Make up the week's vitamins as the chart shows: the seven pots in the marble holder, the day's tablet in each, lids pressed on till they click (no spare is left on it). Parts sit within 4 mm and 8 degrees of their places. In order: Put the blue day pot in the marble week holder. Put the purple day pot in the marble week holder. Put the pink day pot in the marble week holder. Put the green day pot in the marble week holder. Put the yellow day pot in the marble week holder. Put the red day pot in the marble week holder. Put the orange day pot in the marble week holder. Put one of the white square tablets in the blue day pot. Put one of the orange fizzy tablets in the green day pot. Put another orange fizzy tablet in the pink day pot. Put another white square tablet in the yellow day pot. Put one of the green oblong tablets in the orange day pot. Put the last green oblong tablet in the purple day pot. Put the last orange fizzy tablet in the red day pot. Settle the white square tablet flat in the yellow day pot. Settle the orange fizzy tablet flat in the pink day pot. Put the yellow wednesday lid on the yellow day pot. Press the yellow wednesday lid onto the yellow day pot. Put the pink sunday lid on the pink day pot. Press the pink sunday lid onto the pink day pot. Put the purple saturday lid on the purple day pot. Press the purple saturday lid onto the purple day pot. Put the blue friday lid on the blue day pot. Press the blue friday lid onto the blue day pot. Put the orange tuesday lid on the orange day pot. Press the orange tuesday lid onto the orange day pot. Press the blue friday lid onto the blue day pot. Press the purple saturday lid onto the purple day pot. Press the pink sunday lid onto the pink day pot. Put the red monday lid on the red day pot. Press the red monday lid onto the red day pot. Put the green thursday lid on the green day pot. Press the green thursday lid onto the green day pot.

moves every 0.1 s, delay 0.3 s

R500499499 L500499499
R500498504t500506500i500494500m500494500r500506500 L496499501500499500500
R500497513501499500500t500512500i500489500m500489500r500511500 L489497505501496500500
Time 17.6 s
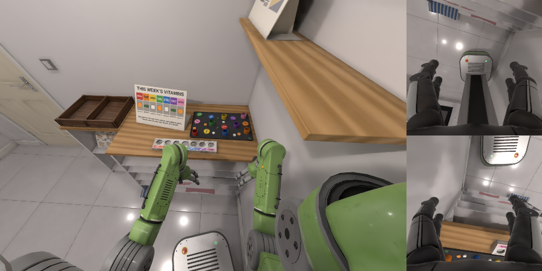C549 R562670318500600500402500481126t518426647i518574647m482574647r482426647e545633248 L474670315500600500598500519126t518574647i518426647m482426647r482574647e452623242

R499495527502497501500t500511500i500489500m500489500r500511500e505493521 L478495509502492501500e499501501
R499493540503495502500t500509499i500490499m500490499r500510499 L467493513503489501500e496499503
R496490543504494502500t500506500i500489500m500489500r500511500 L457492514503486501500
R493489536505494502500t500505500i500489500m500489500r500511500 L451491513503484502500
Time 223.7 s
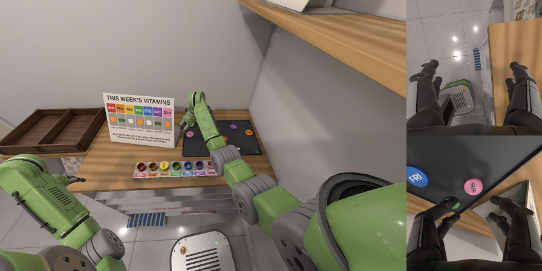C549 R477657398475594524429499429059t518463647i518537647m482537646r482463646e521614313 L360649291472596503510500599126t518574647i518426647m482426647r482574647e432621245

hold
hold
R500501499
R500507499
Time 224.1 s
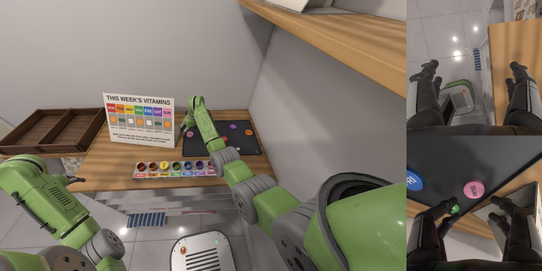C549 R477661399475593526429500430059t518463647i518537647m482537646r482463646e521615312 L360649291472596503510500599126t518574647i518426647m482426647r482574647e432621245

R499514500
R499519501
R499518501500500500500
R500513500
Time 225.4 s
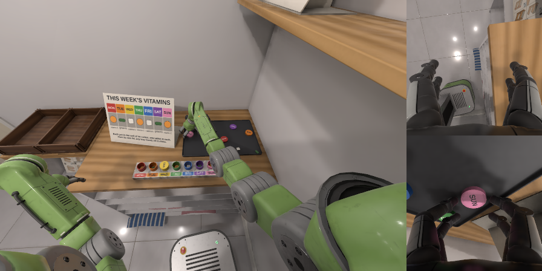C549 R475670400475593525429500430058t518463647i518537646m482536646r482463646e521616313 L360649291472596503510500599126t518574647i518426647m482426647r482574647e432621245

Rt500513497i500480496m500482496r500518496
hold
R501497499t500514497i500482496m500491498r500509498
R501492499m500495499r500505499
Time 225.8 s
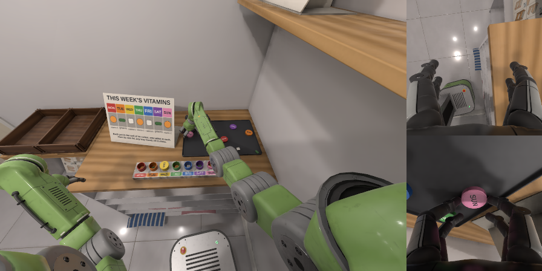C549 R476671400475593525429500430044t518470646i518530646m482527645r482473645e521616313 L360649291472596503510500599126t518574647i518426647m482426647r482574647e432621245

R501484499t501512498i500485497m500499501r500501501
R501479499t501507499i500489498m500506502r500494502
R502474498500499500500t500506499i500491499m500508503r500491503
R502470497500498500500t500505499i500492499m500508502
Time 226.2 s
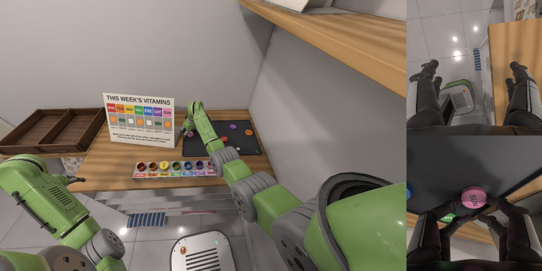C549 R476669400475593525428500430042t518471646i518529646m482513642r482487642e521616312 L360649291472596503510500599126t518574647i518426647m482426647r482574647e432621245

R507471488500494500500
R512476478500491500500t500507499i500489498m500500499r500501500
R519486465500489500500t500509498i500486497m500495499r500504499
R523494456499488500500t500511497i500484496m500493498r500507498
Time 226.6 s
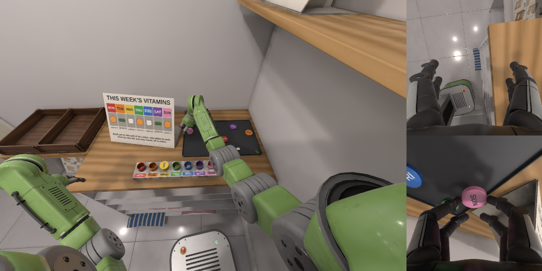C549 R476659400475593526429500429043t518471647i518530647m482519645r482480645e521614313 L360649291472596503510500599126t518574647i518426647m482426647r482574647e432621245

R526499452499488500500t500512496i500482495m500493498r500507497
R527500451499488500500r500505498
R526501450499488499500t500510498i500484496m500499500r500501500
R526501451499488499500i501485496m500502501r500498501
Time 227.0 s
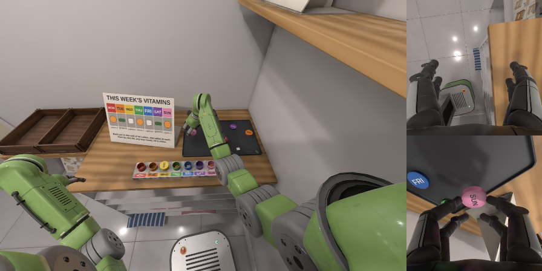C549 R482652386471593522440501420042t519471647i518530647m482517644r482482644e526622305 L360649291472596503510500599126t518574647i518426647m482426647r482574647e432621245

R526501451498488499500t500509498
R526501451498488500500i501487497m500503501r500497501
R525502453499488500500t500508498i501488497m500503501r500497501
R524504456499489499500i501488498m500503501r500497501
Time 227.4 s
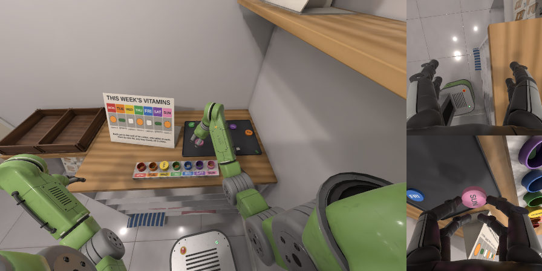C549 R493652366468593518454501411042t519471647i518529647m482514643r482486643e533631290 L360649291472596503510500599126t518574647i518426647m482426647r482574647e431621245

R520507463499490499500i501488497
R515509472498492500500t500509498i501487497m500500499r500499500
R509508483498495500500
R505505491t500508498i501488497m500501500
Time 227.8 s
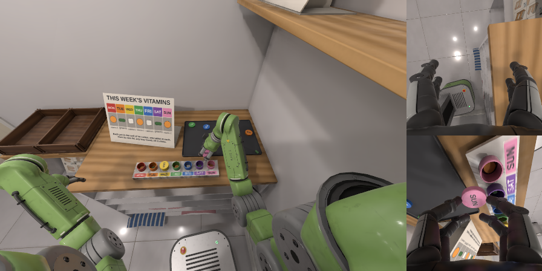C549 R503653347466593512469501405043t519471647i518529647m482517644r482483644e540634275 L360649291472596503510500599126t518574647i518426647m482426647r482574647e431621246

R502502496500499499500t500506499i501491498m500504501r500497501
Rt500505499i501492498m500505502r500496501
R501500498t500506499i501491498m500503501r500497501
Ri501491498m500501500r500499500
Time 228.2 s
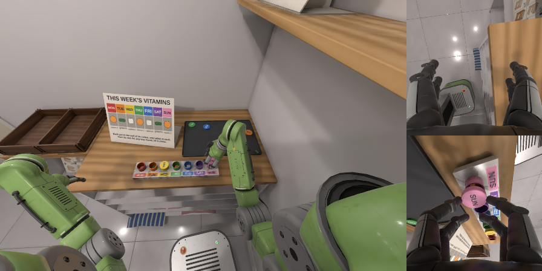C549 R507656339465593508477500403043t519471647i518530647m482517644r482482644e543635268 L360649291472596503510500599126t518574647i518426647m482426647r482574647e431621246

Ri501490498m500499500
Ri501490498r500501500
Rt500507498i501490498
Ri502490498
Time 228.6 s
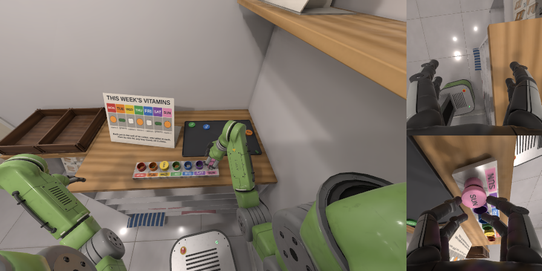C549 R507656338465593508477500403043t519470647i518530647m482521645r482479645e543635267 L360649291472596503510500599126t518574647i518426647m482426647r482574647e431621246

R501500499i502490498
R502504499i502490498
R502507500i502490498
R502509500500500501500i502490498
R501510500i502490498
R499508499i502490498
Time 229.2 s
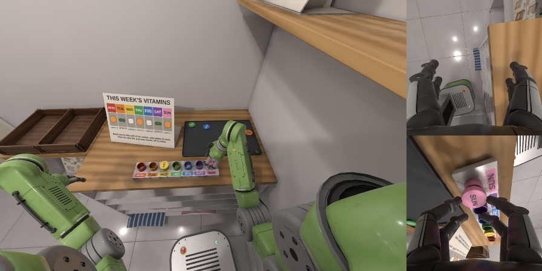C549 R507657338466594508477500403043t519471647i518530647m482520645r482480645e543635267 L360649291472596503510500599126t518574647i518426647m482426647r482574647e431621246

R498505499i502489498m500499500
R499502500i502490498
Ri502489498
Rt500508498i502487497m500498499r500503499
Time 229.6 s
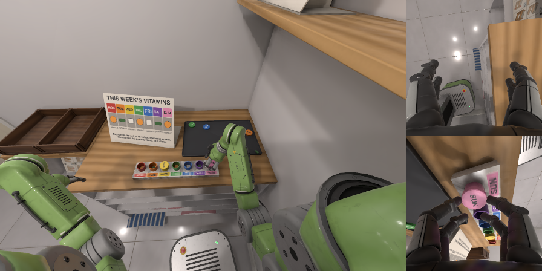C549 R507661339465593508477500403043t519471647i518530647m482520645r482480645e543638267 L360649291472596503510500599126t518574647i518426647m482426647r482574647e431621246

Rt500509498i502485496m500496498r500504498
Rt500511498i502484496m500495498r500506498
Rt500512497i502482495m500494498r500506498
Rt500509498i502486497m500497499r500503499
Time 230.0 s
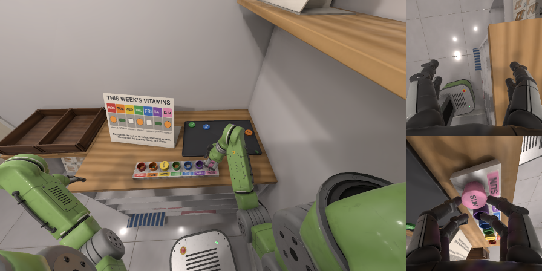C549 R507661339465593508477500403043t519471646i518530647m482519645r482481645e543638267 L360649291472596503510500599126t518574647i518426647m482426647r482574647e431622246

Rt500503499i501495499m500501500r500499500
Rt500499500i500501500m500504501r500496501
Rt500498500i500501500m500505501r500495501
Rt500498500i500502500m500505501r500495501
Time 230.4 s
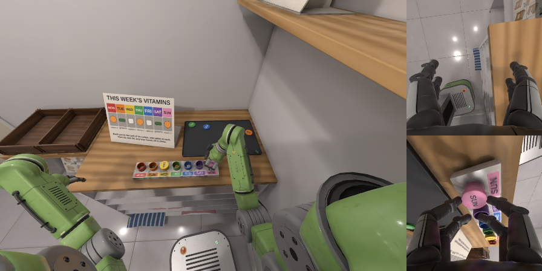C549 R507661339465593508477500403042t519471646i518530647m482513643r482487643e543638267 L360649291472596503510500599126t518574647i518426647m482426647r482574647e431621246

Rt500497500i500502500m500504501r500496501
Rt500495500i500505500m500509501r500491501
Rt500494500i500506500m500515502r500485502
Rt500496500i500504500m500514502r500485502
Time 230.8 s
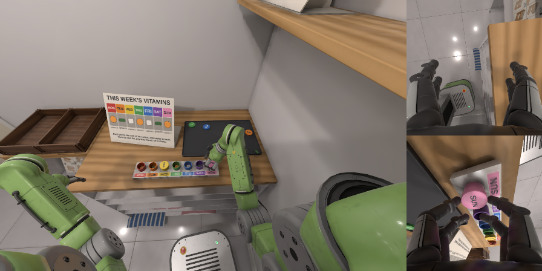C549 R507661339465593508477500403047t519469646i518532647m482519644r482481644e543638267 L360649291472596503510500599126t518574647i518426647m482426647r482574647e431621246

Rm500511502
hold
Rr500497500
R500499499
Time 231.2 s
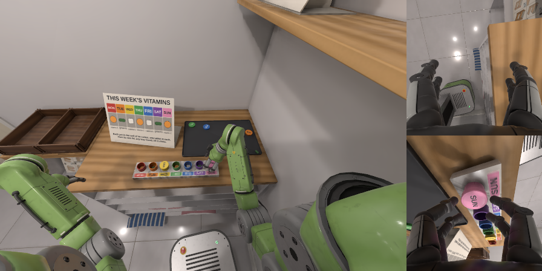C549 R507661339465593508477500403058t519463646i518537647m482533646r482467646e543638267 L360649291472596503510500599126t518574647i518426647m482426647r482574647e431621246

R500493499
R501487500
R502485505
R504487511
R505492518
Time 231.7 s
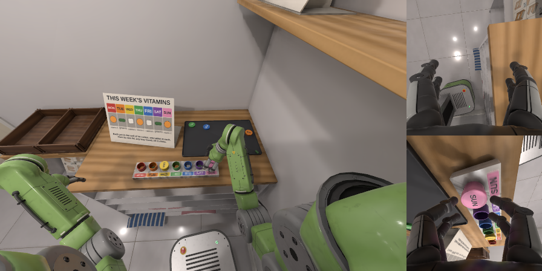C549 R507660339465593508477500403058t519463646i518537647m482536647r482463646e543637267 L360649291472596503510500599126t518574647i518426647m482426647r482574647e431621246

R506499521
R505508516
R503515507
R501517501
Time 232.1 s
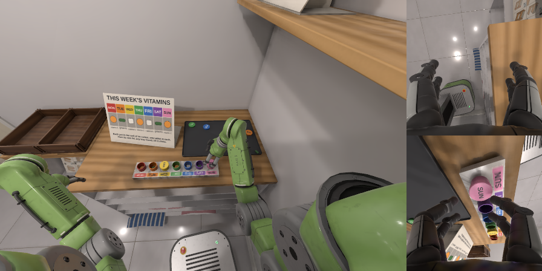C549 R508656343465593508477500403058t519463646i518537647m482536647r482463646e542634272 L360649291472596503510500599126t518574647i518426647m482426647r482574647e431621246

R501518498
R501522498i500499502
R502523500
R503523501i500500505
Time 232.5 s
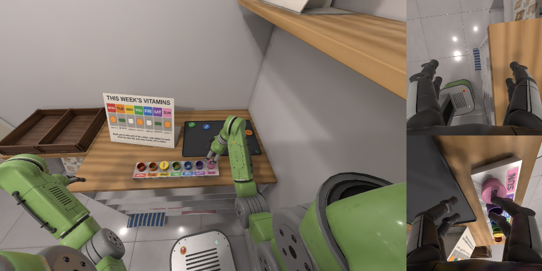C549 R509659348464593508477499403059t519463646i518538645m482536647r482463646e542635276 L360649291472596503510500599126t518574647i518426647m482426647r482574647e431622246

Ri500501507
Ri500501508
R503521500i500501509
R503519500i500501509
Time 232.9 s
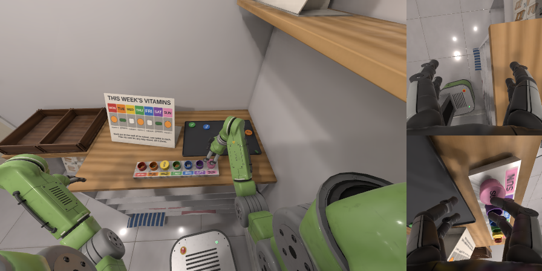C549 R509660349464593506477498403058t519463646i518537641m482536647r482463646e542636278 L360649292472596503510500599126t518574647i518426647m482426647r482574647e432622248

R503510500i500501509
R503499502
R508489511504506500500i500502506
R514481522504513500500
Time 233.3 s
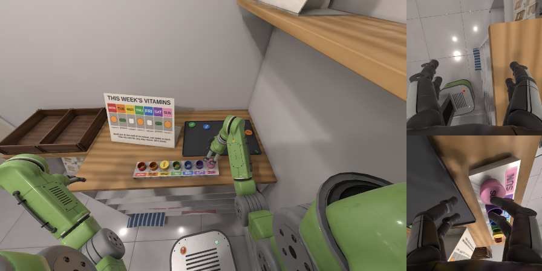C549 R509660349465593505477497403058t519463646i518537644m482536647r482463646e542635279 L360649292472596503510500599126t518574647i518426647m482426647r482574647e431622248

R521482533503520500500i500499499
R527490541502523500500i500498496
R530497545501524500500i500499495
R530499547501525500500
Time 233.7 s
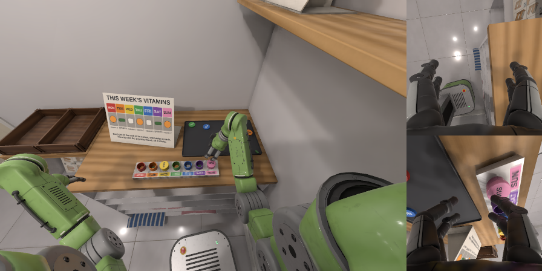C549 R512655353466594510468498405060t519463646i518539652m482536647r482463646e542632279 L360649291472596503510500600126t518574647i518426647m482426647r482574647e431621245

R530500548501525500500
R530499547501525500500
R530499547501526500500
R530499546502526499500
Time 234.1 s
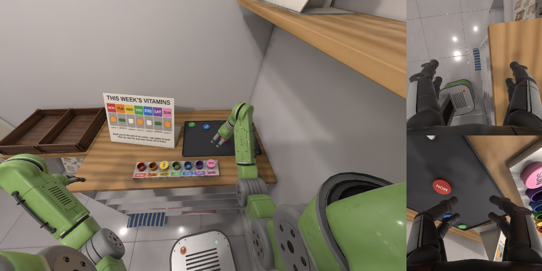C549 R523653372471594521438499421057t519463646i518536647m482536647r482463646e544631291 L360649291472596503510500599126t518574647i518426647m482426647r482574647e431621246

R530499546502525499500
R530501546501525499500
R529508544501526500500
R526516539501525500500
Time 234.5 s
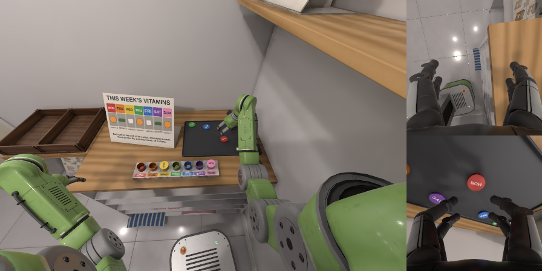C549 R536653392481594530414499448058t519463646i518537647m482536647r482463646e547626303 L360649291472596503510500599126t518574647i518426647m482426647r482574647e431621245

R521519531501521499500
R516517522502516499500
R509510511502509499500
R504504503
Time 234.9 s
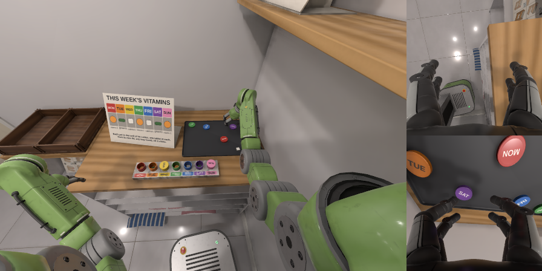C549 R548657411493594534402499482058t519463646i518537646m482536647r482463646e549618315 L360649291472596503510500599126t518574647i518426647m482426647r482574647e431621245

R501500499501501500500
hold
R500500499500500500500
hold
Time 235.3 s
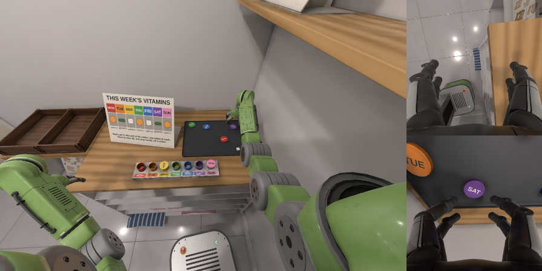C549 R553661417499593536400500496058t519463646i518537646m482536647r482463646e550614318 L360649291472596503510500599126t518574647i518426647m482426647r482574647e431621245

hold
hold
hold
R500498498
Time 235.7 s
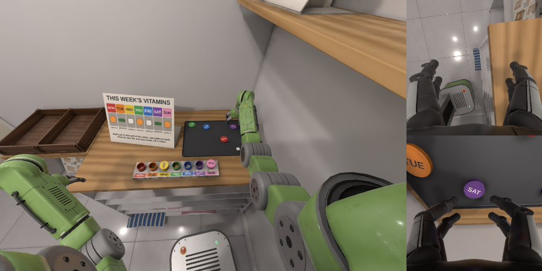C549 R553662417499593536400500497058t519463646i518537646m482536647r482463646e550614318 L360649291472596503510500599126t518574647i518426647m482426647r482574647e431621245

hold
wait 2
R500508500
R500516501
R500520502
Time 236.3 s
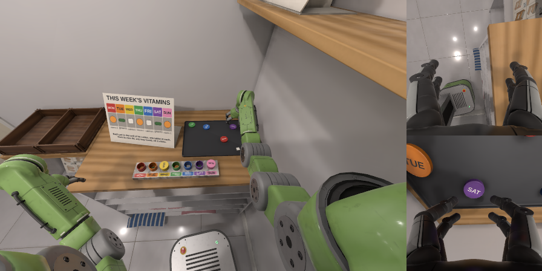C549 R553661417499593536400500497058t519463646i518537646m482536647r482463646e550614318 L360649291472596503510500599126t518574647i518426647m482426647r482574647e431621245

R500518502
R500512501
R500506499
R500501499
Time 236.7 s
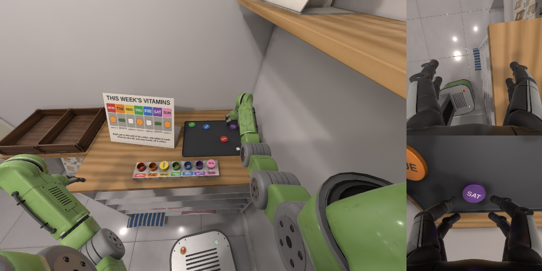C549 R553666418499593536400500497058t519463646i518537646m482536647r482463646e550615319 L360649291472596503510500599126t518574647i518426647m482426647r482574647e431621245

hold
hold
hold
Rt500505500i500495500m500494500r500505500
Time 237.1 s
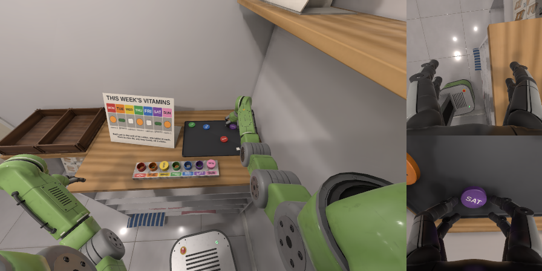C549 R552670419499593536400500497058t519463646i518537646m482536647r482463646e550615319 L360649291472596503510500599126t518574647i518426647m482426647r482574647e431621245

Rt500511500i500489500m500489500r500511500
Rt500503500i500495500m500495499r500505500
Rt500508498i500488498m500489497r500511498
Rt500512497i500482496m500484495r500516496
R501501499m500484496r500516496
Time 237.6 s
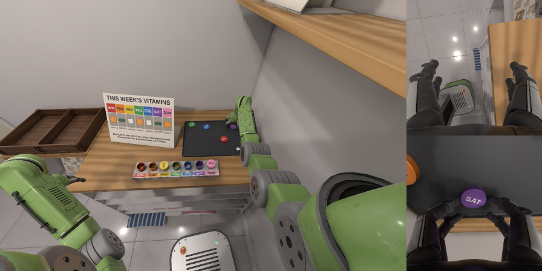C549 R552670419498593536400500497050t519467646i518534646m482532647r482467646e550615319 L360649291472596503510500599126t518574647i518426647m482426647r482574647e431621245

R501498499t500513498i500482496
R501495499t500513497m500495499r500505499
R500489499t500511498i500484497m500500501r500500501
R500482499t500506499i500490499m500507503r500493503
